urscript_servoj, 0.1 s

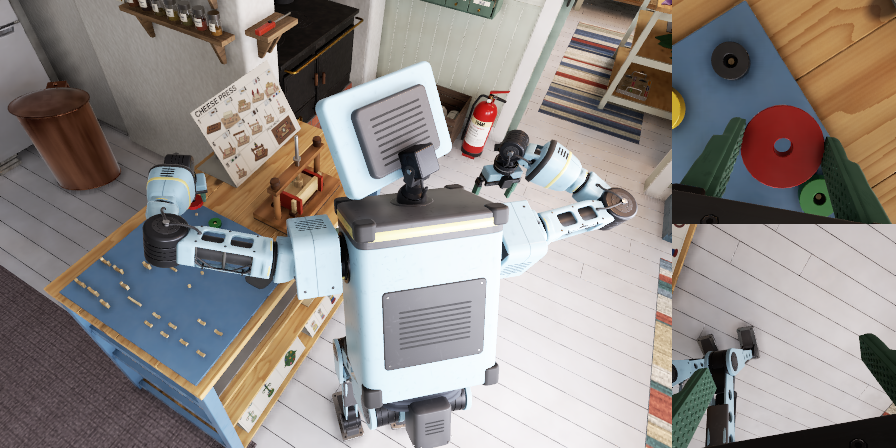R joints 134 90 -83 137 -77 102 -132, 326 -380 939, 1 -1 -100, 1 -100 1, 110. L joints 2 104 21 92 98 -62 12, 515 572 884, 31 3 -95, 6 -100 -1, 58. Torso joints 334. Base. Camera -501 345 1892, 63 -16 -76, -20 -98 4
servoj([2.3322, 1.5679, -1.4571, 2.3966, -1.3450, 1.7812, -2.2985]) # right
rq_move(0) # right
servoj([0.0336, 1.8122, 0.3648, 1.6035, 1.7037, -1.0867, 0.2024]) # left
rq_move(121) # left
set_torso([0.334])
set_base([0.000, 0.000, 0.0000])

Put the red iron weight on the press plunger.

servoj([2.3319, 1.5689, -1.4574, 2.3966, -1.3455, 1.7810, -2.2996]) # right
servoj([0.1239, 1.8454, 0.3902, 1.6206, 1.7361, -1.1960, 0.2288]) # left
rq_move(141) # left
